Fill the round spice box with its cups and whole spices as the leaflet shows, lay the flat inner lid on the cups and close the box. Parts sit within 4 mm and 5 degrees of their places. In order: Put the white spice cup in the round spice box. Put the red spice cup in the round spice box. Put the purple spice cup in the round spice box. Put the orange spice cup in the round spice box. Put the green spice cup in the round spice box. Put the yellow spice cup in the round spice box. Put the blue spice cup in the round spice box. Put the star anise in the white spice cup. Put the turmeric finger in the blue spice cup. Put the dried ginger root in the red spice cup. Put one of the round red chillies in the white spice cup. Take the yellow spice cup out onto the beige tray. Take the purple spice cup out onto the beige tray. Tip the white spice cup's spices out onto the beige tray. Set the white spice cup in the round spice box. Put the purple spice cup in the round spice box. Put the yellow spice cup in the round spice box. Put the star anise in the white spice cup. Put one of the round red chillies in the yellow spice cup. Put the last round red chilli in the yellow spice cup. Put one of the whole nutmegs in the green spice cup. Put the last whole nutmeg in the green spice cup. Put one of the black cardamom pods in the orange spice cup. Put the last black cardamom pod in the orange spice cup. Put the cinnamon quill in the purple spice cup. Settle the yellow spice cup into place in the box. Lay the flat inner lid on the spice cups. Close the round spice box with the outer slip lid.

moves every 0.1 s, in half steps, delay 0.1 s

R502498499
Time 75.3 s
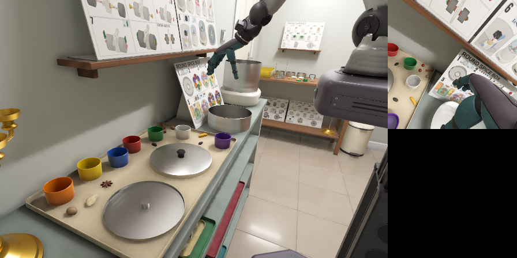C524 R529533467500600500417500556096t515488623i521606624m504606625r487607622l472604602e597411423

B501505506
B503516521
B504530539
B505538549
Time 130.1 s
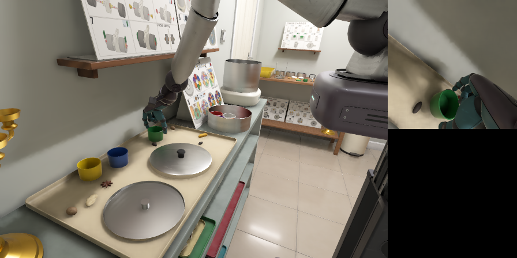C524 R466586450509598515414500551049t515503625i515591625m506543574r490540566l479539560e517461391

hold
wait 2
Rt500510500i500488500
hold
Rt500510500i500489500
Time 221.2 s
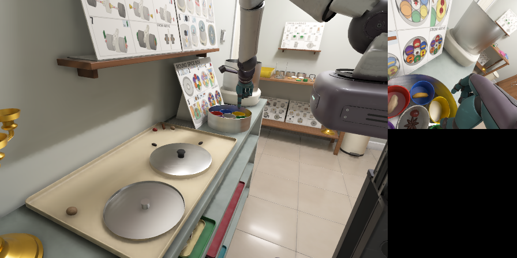C524 R559573507502600499522500598041t515508625i515585626m506544574r490540566l479539559e542451429

R506496499501454497500
R504494500501454497500
R506496499501456497500
R506494499501456497500
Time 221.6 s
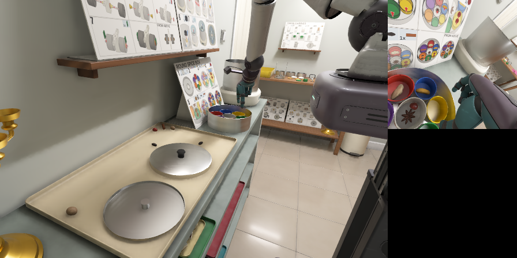C524 R560573508504600500496500600044t515506624i515588626m506544574r490540566l479539559e553446435

R506496499501454497500
R504494500501454497500
R506494499501454497500
R506494499501456497500
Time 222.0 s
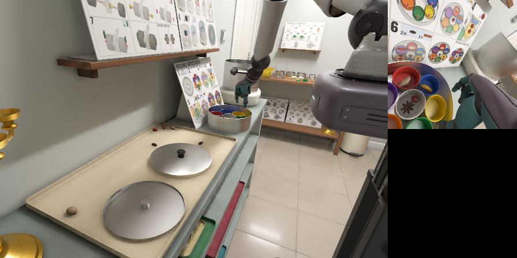C524 R561572508506600502471500596044t515506624i515588626m506544574r490540566l479539559e565443441

R506496499502458499500
R504496498502464499500
R504496498500472500500
R503496497500482500500
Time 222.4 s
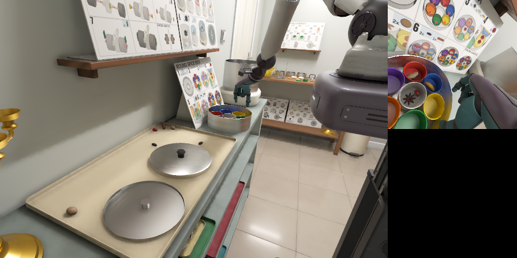C524 R561572508507600504449500586044t515506624i515588626m506544574r490540566l479539559e579441445

hold
R501498497
hold
hold
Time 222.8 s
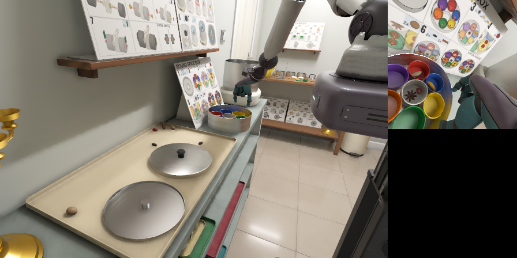C524 R562572508507600505442500582044t515506624i515588626m506544574r490540566l479539559e585441446

hold
hold
hold
R499498494
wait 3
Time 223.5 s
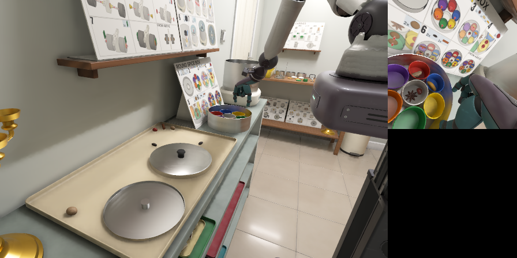C524 R561572508507600505442500582044t515506624i515588626m506544574r490540566l479539559e584441446

hold
R501516497505498496500
R502534499507496492500
R501550497
R500556500
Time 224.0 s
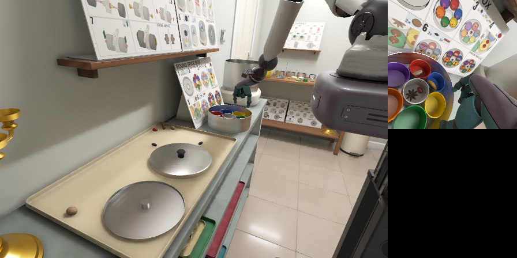C524 R561574508508599506442500581044t515506624i515588626m506544574r490540566l479539559e580443447

R502552499
R502546499
R503538497
R501530497
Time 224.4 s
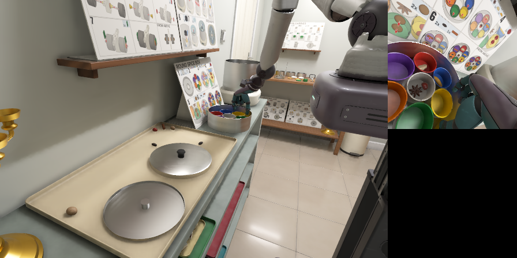C524 R562583508510599508441500581044t515506624i515588626m506544574r490540566l479539559e575450449

R501520497
hold
hold
hold
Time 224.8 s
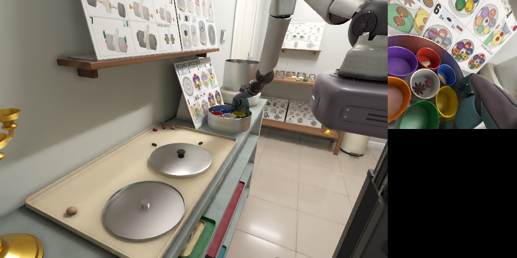C524 R562587508510599508441500581044t515506624i515588626m506544574r490540566l479539559e573454451

hold
Rt500507500i500490499
hold
Ri500491500
Rt500501500i500499500
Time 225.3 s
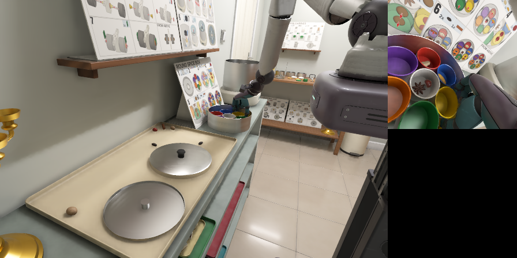C524 R562587508510599508441500581036t515510624i515580625m506544574r490540566l479539559e573454451

Rt501506500i501494500m500500499l500500499
Rt501512500i501489499m500500497r500500497l500500497
Rt501515499i501485498l501500497
Rm500500497r500500497
R501492497t501516498i502484498m500500497r500500497l501501498
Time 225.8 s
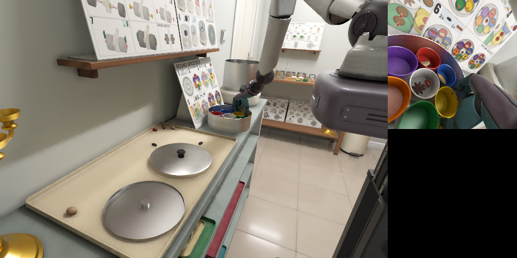C524 R562587508510599508441500581034t515512625i515579625m506544572r490540563l479539557e573454451

R501480497i502485498m500500497l501501498
R501462497m501500497r500500497l500500498
R501442497m501500497r500500497l500500498
R497428495
